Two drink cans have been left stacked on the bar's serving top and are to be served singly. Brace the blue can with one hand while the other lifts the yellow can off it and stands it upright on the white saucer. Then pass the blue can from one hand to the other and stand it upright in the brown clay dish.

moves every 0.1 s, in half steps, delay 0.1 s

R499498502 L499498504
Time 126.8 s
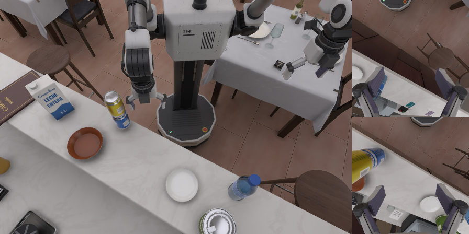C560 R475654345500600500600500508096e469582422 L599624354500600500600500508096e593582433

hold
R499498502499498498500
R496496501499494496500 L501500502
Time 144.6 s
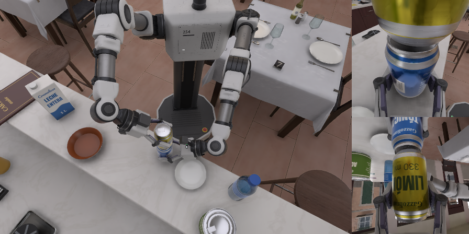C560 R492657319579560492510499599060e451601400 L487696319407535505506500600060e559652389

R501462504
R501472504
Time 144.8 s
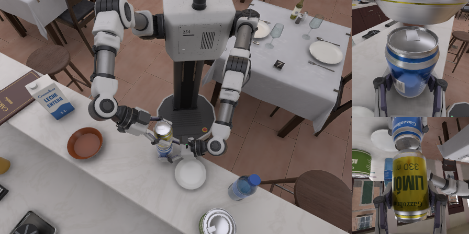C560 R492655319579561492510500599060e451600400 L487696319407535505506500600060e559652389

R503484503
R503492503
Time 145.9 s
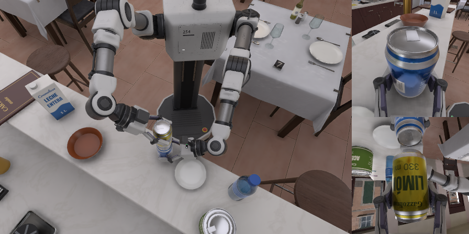C560 R491651317579560491512499599060e451601400 L487696319407535505506500600060e559652389

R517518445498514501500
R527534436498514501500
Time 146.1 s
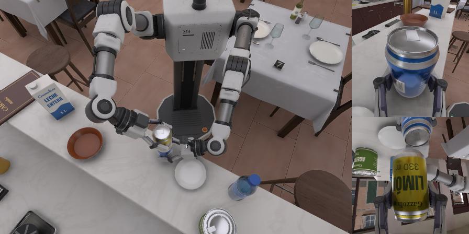C560 R492652312579561488516500599060e452603397 L487696319407535505506500600060e559652389

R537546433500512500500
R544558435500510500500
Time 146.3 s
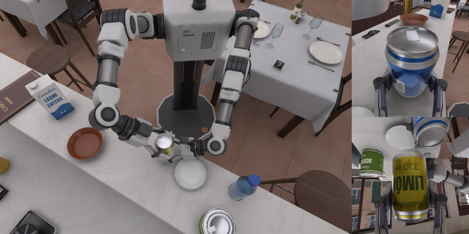C560 R493654307578561485519500598060e455608393 L487696319407535505506500600060e559652389

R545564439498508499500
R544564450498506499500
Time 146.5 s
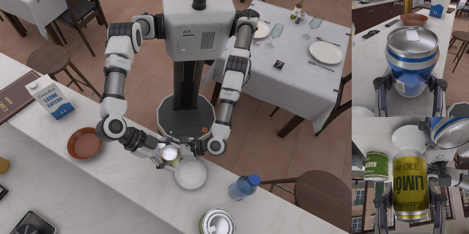C560 R498661298577561482523499597060e459617387 L487696319407535505506500600060e559652389

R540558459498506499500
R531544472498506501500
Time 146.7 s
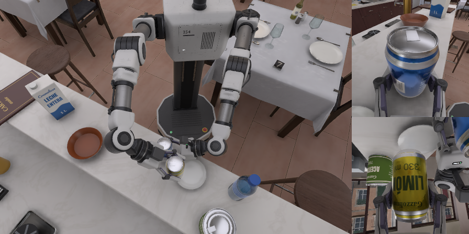C560 R503668292577561480525499597060e462626382 L487696318407535505506500600060e559652389

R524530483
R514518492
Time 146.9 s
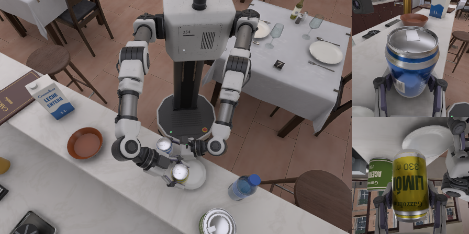C560 R506674288577561479527500596060e464632379 L487696318407535505506500600060e559652389

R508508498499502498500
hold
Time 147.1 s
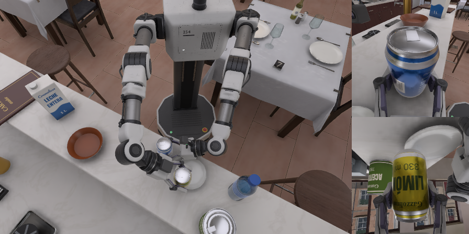C560 R508676286576561478528500596060e466637378 L487696319407535505506500600060e559652389

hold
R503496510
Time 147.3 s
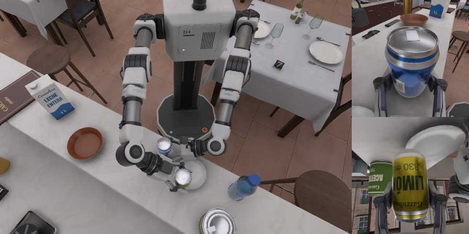C560 R508677285577560478528500596060e466638377 L487696319407535505506500600060e559652389

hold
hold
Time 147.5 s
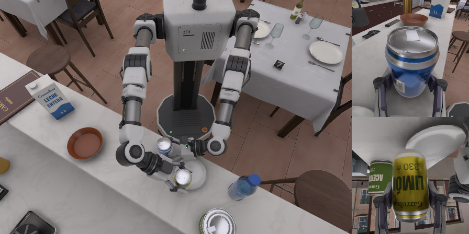C560 R508677285577560478528500596060e466638377 L487696319407535505506500600060e559652389

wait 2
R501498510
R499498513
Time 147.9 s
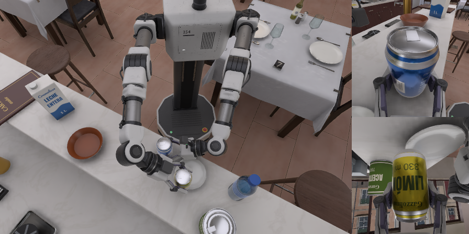C560 R508676285577560478528500596060e466638377 L487696319407535505506500600060e559652389

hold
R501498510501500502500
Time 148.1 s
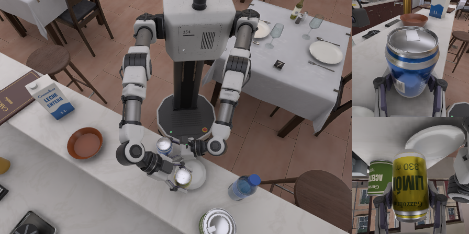C560 R508677286577560478528500596060e466637378 L487696319407535505506500600060e559652389

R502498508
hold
